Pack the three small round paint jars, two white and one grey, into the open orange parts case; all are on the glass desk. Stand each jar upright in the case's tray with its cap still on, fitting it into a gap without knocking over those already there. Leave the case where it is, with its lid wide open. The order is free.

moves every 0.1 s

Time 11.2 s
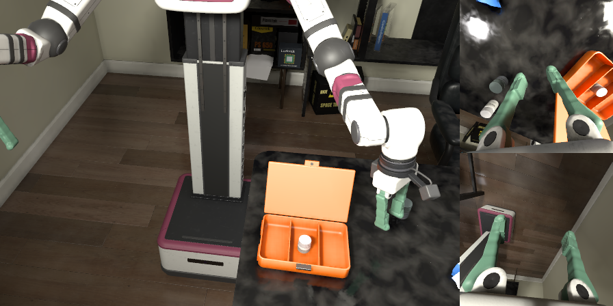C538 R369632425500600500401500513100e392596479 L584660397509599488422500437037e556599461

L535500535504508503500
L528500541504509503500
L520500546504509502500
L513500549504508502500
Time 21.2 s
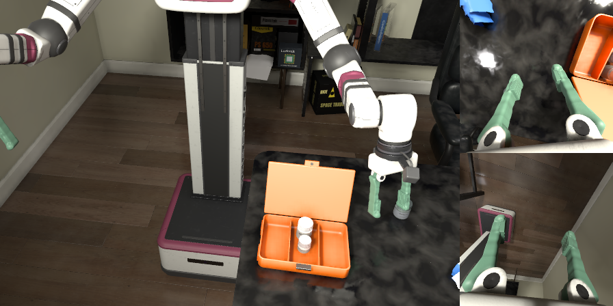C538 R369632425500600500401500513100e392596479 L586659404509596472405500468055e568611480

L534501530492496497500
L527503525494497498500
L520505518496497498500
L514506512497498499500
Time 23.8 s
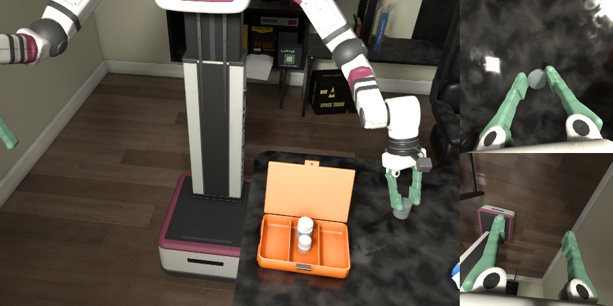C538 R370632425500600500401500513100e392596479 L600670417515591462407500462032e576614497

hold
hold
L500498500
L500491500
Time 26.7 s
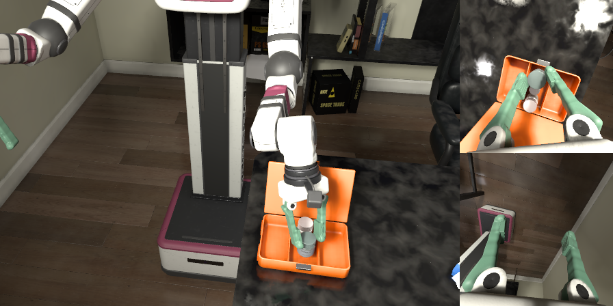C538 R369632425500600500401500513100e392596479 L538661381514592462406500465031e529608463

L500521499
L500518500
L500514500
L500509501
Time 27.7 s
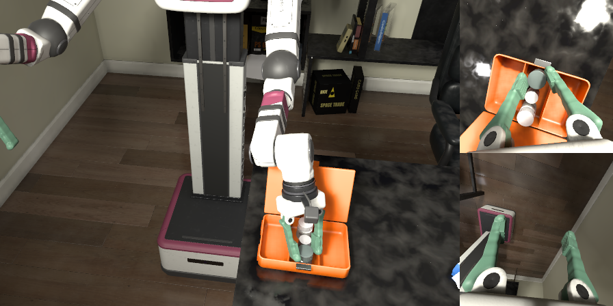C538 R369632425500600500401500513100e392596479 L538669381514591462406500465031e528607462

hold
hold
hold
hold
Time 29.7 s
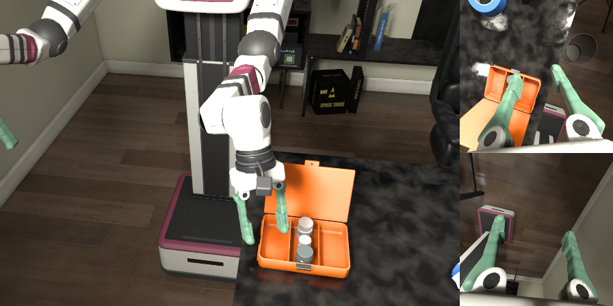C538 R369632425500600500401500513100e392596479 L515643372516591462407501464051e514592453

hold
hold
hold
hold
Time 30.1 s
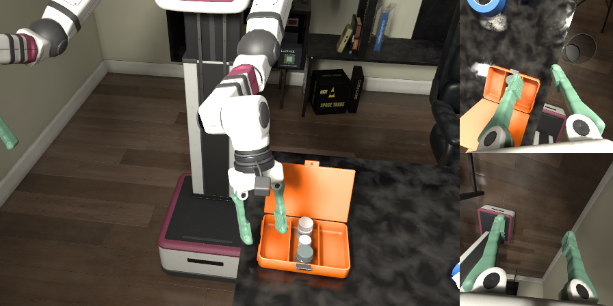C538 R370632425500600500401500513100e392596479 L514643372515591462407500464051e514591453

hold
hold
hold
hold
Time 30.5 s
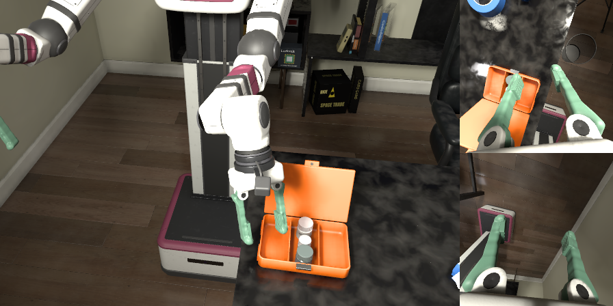C538 R370632425500600500401500513100e392596479 L514643372515591462407500464051e514591453

hold
L500500500
done
